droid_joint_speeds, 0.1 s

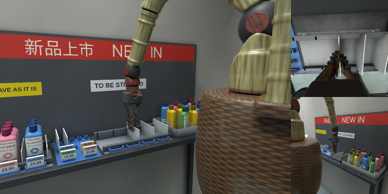R joints 6 29 44 83 0 24 18, 574 -61 66, 0 0 -100, -42 -91 0, 6. Torso joints 417. Base. Camera -35 662 368, 58 -80 -16, -81 -59 0

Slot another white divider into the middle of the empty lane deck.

[0.00, 0.00, 0.00, 0.00, 0.00, 0.00, 0.00, 0.88, 0.000, 0.000, 0.000, 0.00]
